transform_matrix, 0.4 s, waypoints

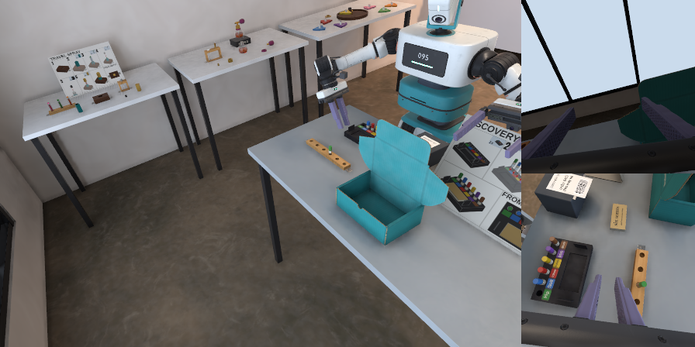R 472 -86 118, -4 44 -89, 100 6 -2, 26. L 481 472 308, 97 3 -23, 0 -99 -12, 128. Base. Camera 1302 870 875, -31 -72 -61, -86 49 -14
right matrix: -0.049 0.998 -0.042 0.472 0.894 0.062 0.445 -0.086 0.446 -0.016 -0.895 0.118; gripper: 0.026
left matrix: 0.233 0.002 0.973 0.481 -0.115 -0.993 0.029 0.472 0.966 -0.119 -0.231 0.308; gripper: 0.128
base: 0.000 0.000 0.000

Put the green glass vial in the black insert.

right matrix: -0.021 1.000 -0.011 0.551 0.897 0.024 0.442 -0.070 0.442 -0.001 -0.897 0.093
left matrix: 0.232 0.001 0.973 0.481 -0.116 -0.993 0.028 0.472 0.966 -0.119 -0.230 0.308
